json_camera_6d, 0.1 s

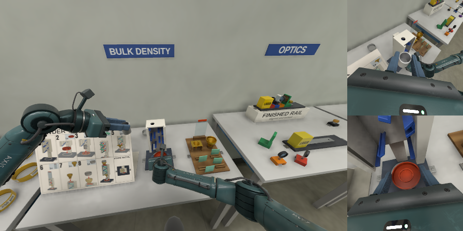R -76 233 660, -12 4 99, 99 -10 12, 73. L -190 36 443, 62 14 77, 68 40 -62, 31. Base. Camera 607, 0 -84 -54
{"right": {"position": [-0.076, 0.233, 0.660], "rotation": [-0.101, -0.995, 0.023, 0.988, -0.097, 0.124], "gripper": 0.073}, "left": {"position": [-0.190, 0.036, 0.443], "rotation": [0.393, -0.907, -0.154, 0.677, 0.399, -0.619], "gripper": 0.031}, "base": [0.000, 0.000, 0.000]}

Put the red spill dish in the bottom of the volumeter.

{"right": {"position": [-0.086, 0.231, 0.672], "rotation": [-0.090, -0.996, 0.025, 0.990, -0.087, 0.109], "gripper": 0.068}, "left": {"position": [-0.190, 0.036, 0.442], "rotation": [0.391, -0.907, -0.155, 0.677, 0.397, -0.619], "gripper": 0.025}, "base": [0.000, 0.000, 0.000]}
